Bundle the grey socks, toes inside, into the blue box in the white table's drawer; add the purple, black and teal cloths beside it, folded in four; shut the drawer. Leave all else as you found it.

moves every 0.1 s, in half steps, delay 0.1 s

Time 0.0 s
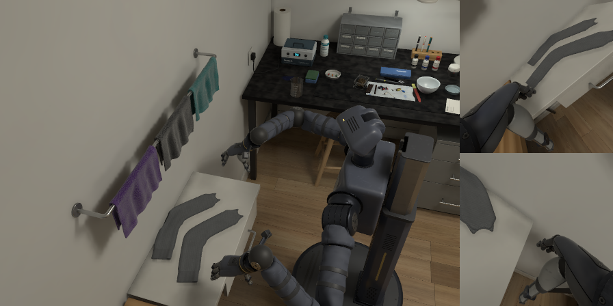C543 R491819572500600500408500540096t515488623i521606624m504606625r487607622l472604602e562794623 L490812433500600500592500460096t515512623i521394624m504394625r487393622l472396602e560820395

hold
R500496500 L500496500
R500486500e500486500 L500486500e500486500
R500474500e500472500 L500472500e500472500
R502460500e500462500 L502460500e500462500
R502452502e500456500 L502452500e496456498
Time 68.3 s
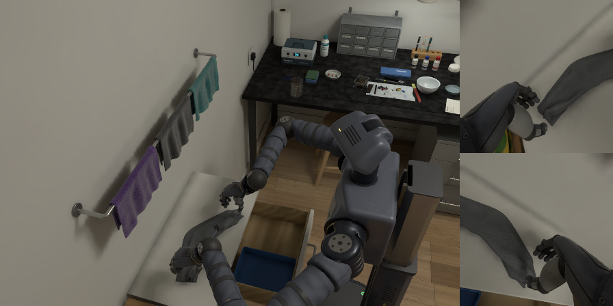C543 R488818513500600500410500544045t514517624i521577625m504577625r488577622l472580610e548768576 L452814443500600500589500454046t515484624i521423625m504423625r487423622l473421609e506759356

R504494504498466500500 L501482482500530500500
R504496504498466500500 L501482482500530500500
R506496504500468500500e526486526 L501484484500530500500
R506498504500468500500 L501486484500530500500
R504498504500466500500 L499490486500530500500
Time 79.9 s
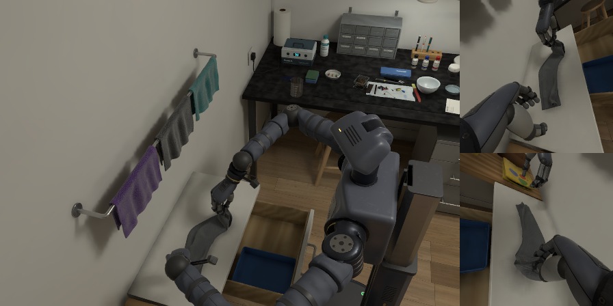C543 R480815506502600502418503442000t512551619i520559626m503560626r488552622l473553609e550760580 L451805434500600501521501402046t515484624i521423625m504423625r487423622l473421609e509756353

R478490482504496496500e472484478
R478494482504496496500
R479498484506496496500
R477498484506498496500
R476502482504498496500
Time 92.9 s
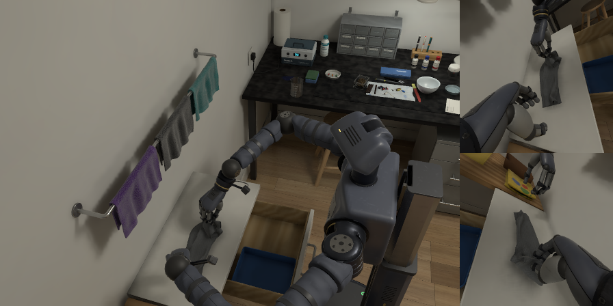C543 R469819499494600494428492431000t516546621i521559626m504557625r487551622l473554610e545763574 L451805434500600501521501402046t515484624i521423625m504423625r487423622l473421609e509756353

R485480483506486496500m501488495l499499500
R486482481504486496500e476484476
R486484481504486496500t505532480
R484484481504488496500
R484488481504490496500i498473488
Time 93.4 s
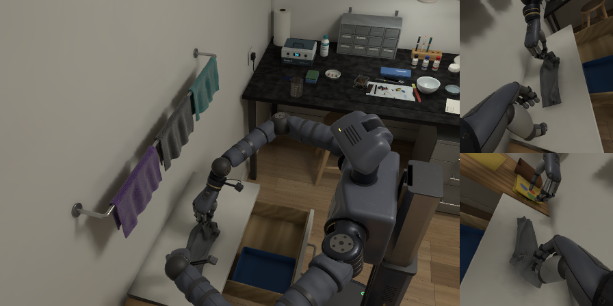C543 R464814493499600498438498422000t516546621i521559626m504557625r487551622l472553610e538760567 L451805434500600501521501402046t515484624i521423625m504423625r487423622l473421609e509756353

R487490485504492498500m501488494
R491494489504492498500r500499500
R496496494i497473487m500487494l500499500
Rt504533480
R500498500
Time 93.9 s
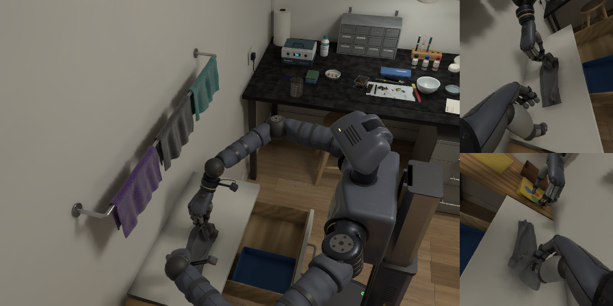C543 R463813491501600501441501419000t517546621i523559626m503555625r487550622l472552610e535759563 L451805434500600501521501402046t515484624i521423625m504423625r487423622l473421609e509756353

Rt504533479i496472487
hold
Rr500499500
Rt504533479l500499500
Rm502488494
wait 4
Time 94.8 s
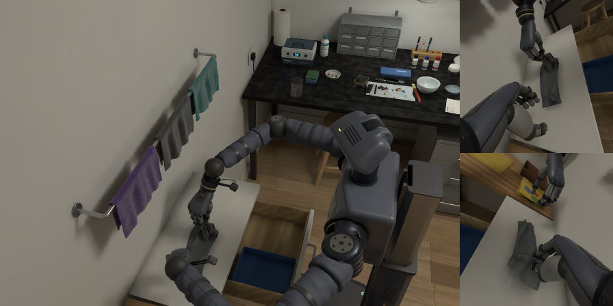C543 R463813491501600500441501419000t517547622i523559627m505555625r487549622l472551610e535759563 L451805434500600501521501402046t515484624i521423625m504423625r487423622l473421609e509756353

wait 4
R498500494502496500500
R493500487502492498500
R488502479504486498500
R488504475506482498500
R488506475508482497500
R488506477508482497500
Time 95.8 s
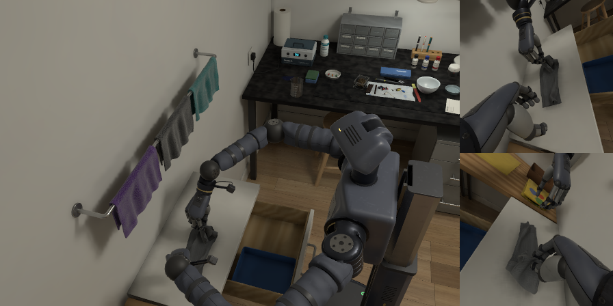C543 R460814486503600505452506413000t517547622i523559627m505555625r487549622l472551610e530760555 L451805434500600501521501402046t515484624i521423625m504423625r487423622l473421609e509756353

R488506479508482497500
R490508479506484498500
R492512481506486498500
R494514480506488498500
R495516482506490498500
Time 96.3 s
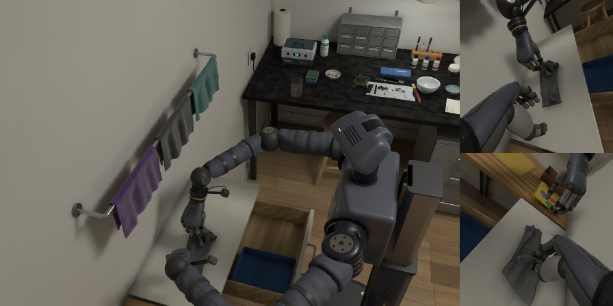C543 R458816482504599511464512407000t517547622i523559627m505555625r487549622l472551610e526761544 L451805434500600501521501402046t515484624i521423625m504423625r487423622l473421609e509756353

R495520484506492498500
R495522486506492500500
R497520488504492500500
R499516492502494500500
R500512494502496500500
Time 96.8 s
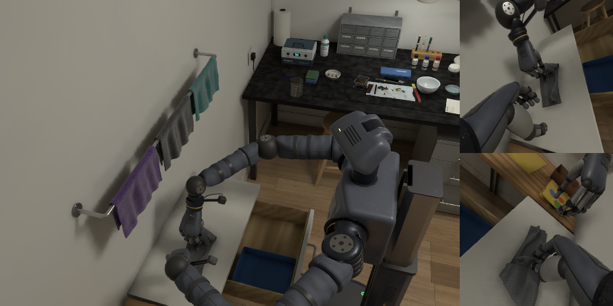C543 R456821478505599516472516405000t517547622i523559627m505555625r487549622l472551610e524763536 L451805434500600501521501402046t515484624i521423625m504423625r487423622l473421609e509756353

hold
hold
hold
R500504502
R500510500
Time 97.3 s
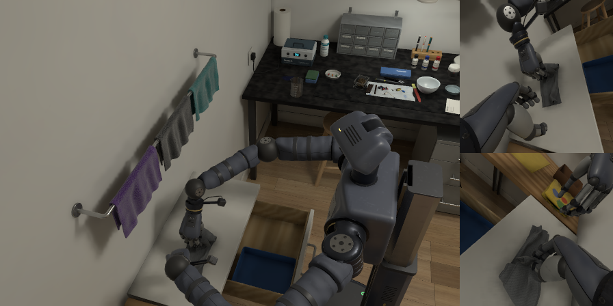C543 R456822477504599517473517405000t517547622i523559627m505555625r487549622l472551610e524763536 L451805434500600501521501402046t515484624i521423625m504423625r487423622l473421609e509756353

hold
hold
R500500500
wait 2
Rt502522488i497480491m500494496r500505500l499505500
Rt499498499i498496497m500505499r500513500l499511500
Rt498481503i498508499m500512500r500516500l500518500
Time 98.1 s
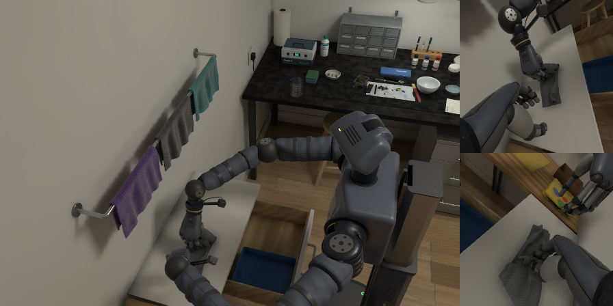C543 R456824477504599517473517405000t517547621i522559627m504556625r487552622l472554610e524764535 L451805434500600501521501402046t515484624i521423625m504423625r487423622l473421609e509756353

Rt498477503i499509499m500512500r501510499l501513500
Rt499479503i499510500m500509501r500508500l501508499
Rt500492501i500504500m500503500r500505500
Rt500499500l500502500
Rt500502500i500499500
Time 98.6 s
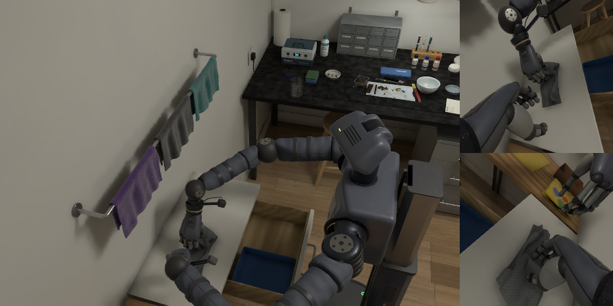C543 R456824477504599517473517405029t515524625i521569625m504569625r487569622l472571609e524764535 L451805434500600501521501402046t515484624i521423625m504423625r487423622l473421609e509756353

hold
Rt500501500
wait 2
R502486502498502500500t500499500i500501500r500501500l500501500e499490508
R502472504496504500500t500498500i500502500m500502500r500502500l500502500e501482518
R503458508492508503500i500502500r500502500l500502500e505478532
R507454509490510503500t500497500i500503500m500504500r500503500l500504500
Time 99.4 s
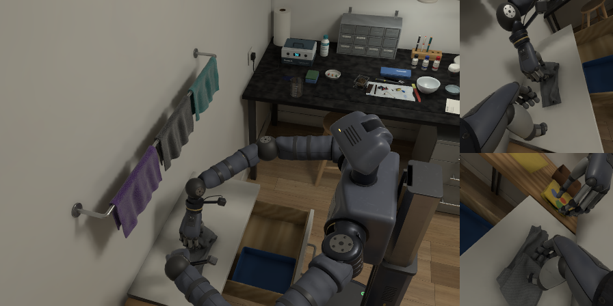C543 R457820478504599515471515406031t515524625i521570625m504570625r487570622l473572609e524761539 L451805434500600501521501402046t515484624i521423625m504423625r487423622l473421609e509756353

R509460513490514503500t500497500i500503500r500503500
R511472517490516503500t500497500i500503500m500503500r500503500l500503500
R514480525490520505500t500496500i500504500m500504500r500504500l500503500
R518482531491522507500l500503500
R525484536491522507500t500495500i500504500m500504500r500504500l500504500
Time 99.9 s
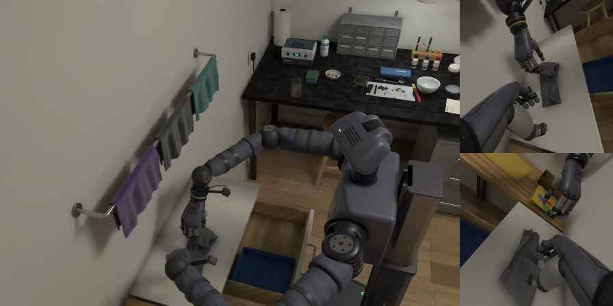C543 R459811482502600505456505410041t515519625i521575625m504575625r487576622l473577609e529758553 L451805434500600501521501402046t515484624i521423625m504423625r487423622l473421609e509756353

R527486542490522505500
R532488548490522505500t500495500i500505500m500505500r500505500l500505500
R534490551492522505500t500497500i500503500m500503500r500503500l500503500e547492566
R534494551492520505500t500495500i500505500m500504500r500505500l500504500e547488560
R530496546492516503500t500497500i500503500r500503500
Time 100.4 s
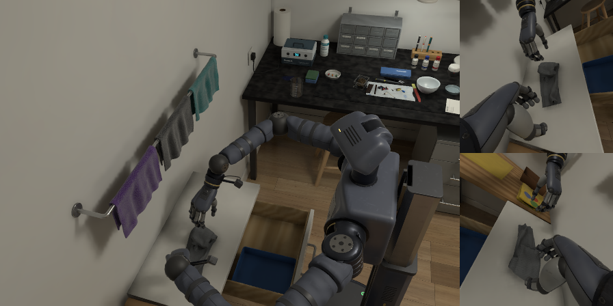C543 R467808494496600497439495421052t515513625i521581625m504581625r487581622l473584609e541756571 L451805434500600501521501402046t515484624i521423625m504423625r487423622l473421609e509756353

R525500536494512502500t500497500i500503500m500503500r500503500l500503500
R516498527496508502500
R509500513498504500500
hold
hold
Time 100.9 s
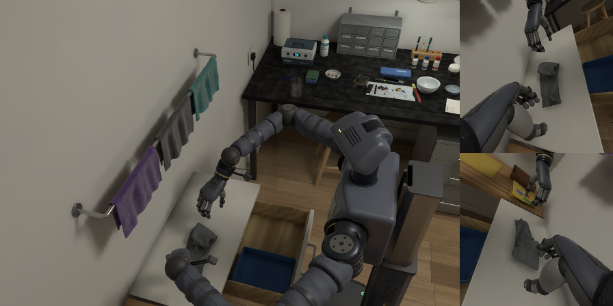C543 R472808501494600493432491427059t515510625i521584625m504584625r487585622l473587609e547757578 L451805434500600501521501402046t515484624i521423625m504423625r487423622l473421609e509756353

R500500500
L500500502
L503504508500504500500
L503510516502508500500t501498500r500501500l500501500
L502518524504512500500i500501500m500501500
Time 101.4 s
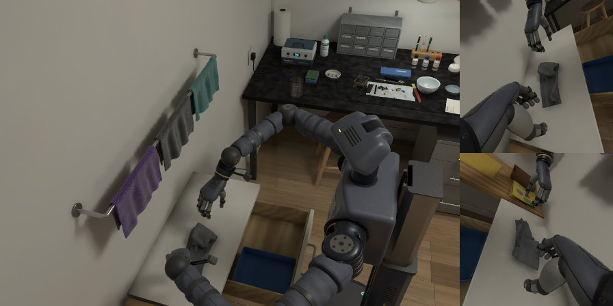C543 R472808501494600493432491427059t515510625i521584625m504584625r487585622l473587609e547757578 L452806436500600501518501402045t515483624i521423625m504423625r487423622l473421609e508757354

L502524530506516500500t500499500i500501500m501500500r500502500l500502500
L505528532508518499500t500494499i500503500m500502500
L504530528506518502500t500498500m500503500r500502500l500502500
L502530526506518502500t500493499i500504500
L502530522506518502500t500500501i500502500m500503500r500502500l500502500
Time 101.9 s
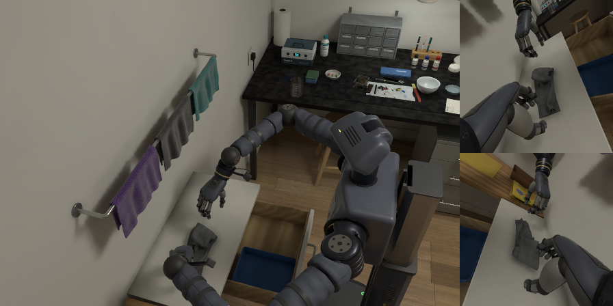C543 R472808501494600493432491427059t515510625i521584625m504584625r487585622l473587609e547757578 L452813443500600506504506400038t515479624i521426625m504425625r487425622l473423609e504762360

L503532518508518499500t500496500i500503500
L501532514506516500500t500501500i500501500m500501500
L501534512504512500500t500502500i500499500r500501500
L501534510502510500500i500499500
L501534508
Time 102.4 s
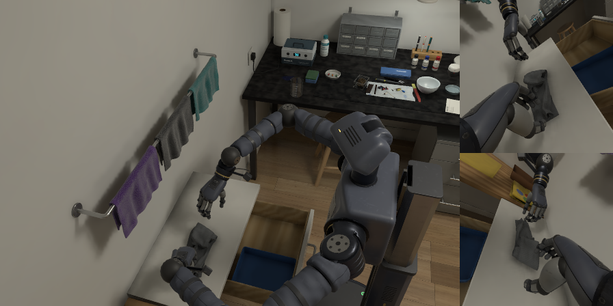C543 R472808501494600493433491427059t515510625i521584625m504584625r487585622l473587609e547757578 L453822448502599511489512401036t515478624i521428625m504427625r488427622l472425609e502768364

L498530504500504502500e497510510
L500524502e496502506
L500516502500502500500
hold
L500502500
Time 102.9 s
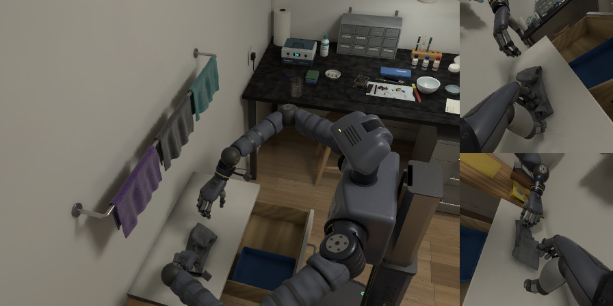C543 R472808501494600493433491427059t515510625i521584625m504584625r487585622l473587609e547756578 L452828449502599512486512402036t515479624i521428625m504427625r488427622l472425609e501769366

hold
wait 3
L500502500
L500506500
L500506502
L500504502
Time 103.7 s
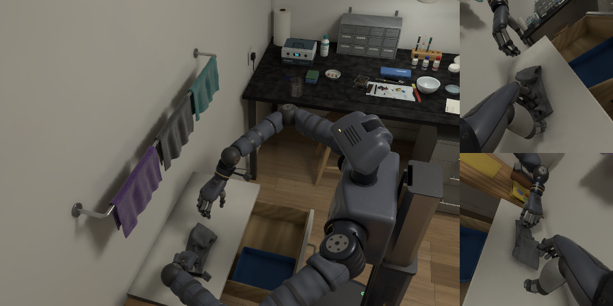C543 R472808501494600493433491427059t515510625i521584625m504584625r487585622l473587609e547756578 L452829448502599511486512402036t515479624i521428625m504427625r488427622l472425609e501770366

L500504500
L500506500
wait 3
Lt499499500
hold
hold
Li500501500m500501500r500501500l500501500
Lt500496500i500502500r500506500l500506500
Lt500489498i500505499m500503499l500506500
Lt501478494i500511497m500505498l500505500
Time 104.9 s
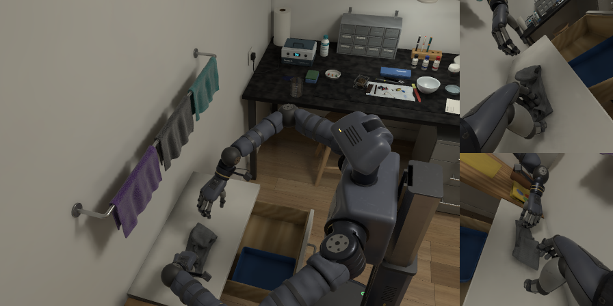C543 R472808501494600493433491427059t515510625i521584625m504584625r487585622l473587609e547756578 L452829448502599511486511402031t515475624i521430625m504429625r488432622l472429609e501770367

Lt503468488i499517495m500509497r500503500l500503500
L502502500t502482494i499511498m500507499l500503500
L502502500t501495499i500504500r500504500l500504500
Lt500503502i500502500m500502501r500504500l500504500
L500504500t500505503i500501500r500504500l500504500
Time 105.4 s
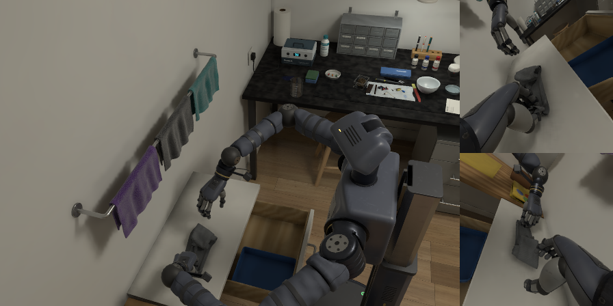C543 R472808501494600493433491427059t515510625i521584625m504584625r487585622l473587609e547756578 L453830449502599512486512402002t517455619i521440623m504437624r488437622l472435609e501770367

L500506500t499507503i500500501m500501501r500503500l500503500
L500506500t499506503i500499501r500503500l500503500
Lt499505502
Lt500504502r500502500
Lt500504501i501497501m500500501r500501500
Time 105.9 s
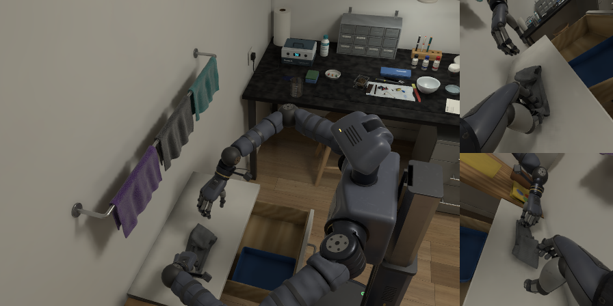C543 R472807501494600493433491427059t515510625i521584625m504584625r487585622l473587609e547756578 L452830449502599512486512402009t516463623i520441624m504438624r488441622l472439609e501770367

Lt500506501i501495501m500498501r500496500l500496500
Lt499509502i500494502m500496501r500493500l500493500
Lt499509501i500494501r500493500l500493500
Lt499510502i500495501m500496501
Lt499510502i500496501r500498500
Lt499510502i500497501
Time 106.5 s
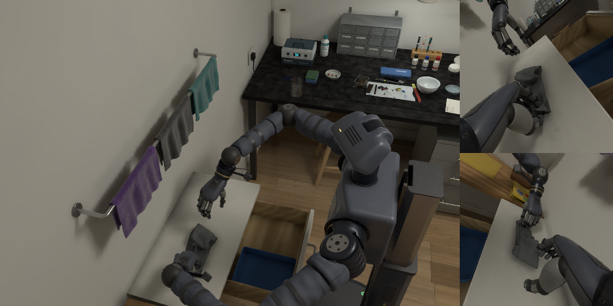C543 R472807501494600493433491427059t515510625i521584625m504584625r487585622l473587609e547756578 L452829449502599512486512402020t515468624i521434626m504433625r488434622l472432609e501770367

L500508498t499508501i500499500r500501500l501501500
Lt500505501i500502500m500502500r500502500
L500506498t500505501m500501500r500501500
Lt500499500i500503499r500505500l500505500
Lt501486496i500509497m500505498r500505500l500506500
Lt503474490i500515495m500508497l500504500
Lt504470486i499516494m500509496
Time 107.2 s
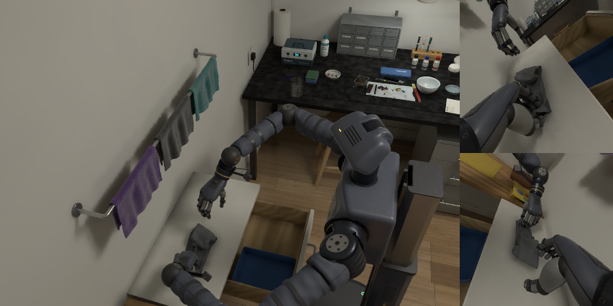C543 R472808501494600493433491427059t515510625i521584625m504584625r487585622l473587609e547756578 L452830449502599512486512402008t516462622i521440624m504437624r488439622l473437609e501770367

L500504498t502484493i499510497m500505499r500502500l500501500
Lt501492497i499507498m500502500r500502500l500502500
L500504500t501496499i500506499m500501501r500503500l500503500
L500506500t501499500i500505499r500503500l500503500
Lt501498500
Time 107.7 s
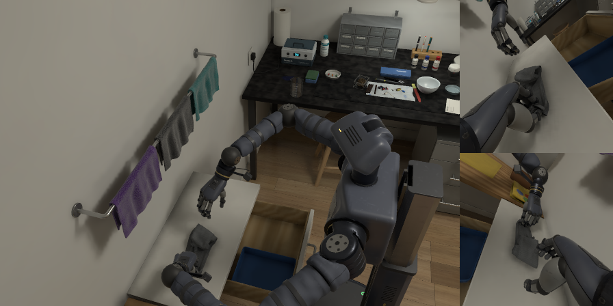C543 R472807501494600493433491427059t515510625i521584625m504584625r487585622l473587609e547756578 L453830449502599512486512402000t516457621i521442624m504441624r488443622l472441609e501770367

Ll500502500
Lt502489496i500509497m500503499r500501500
Lt502483493i500512496m500505499
Lt504473485i499518492m501508497
Lt505470482i498521491m501509496r500501500l500501500
Lt505469481i498522490m501509496r500502500
Lm500510496l500502500
Lt505471482i493518492m500511496r500502500l500502500
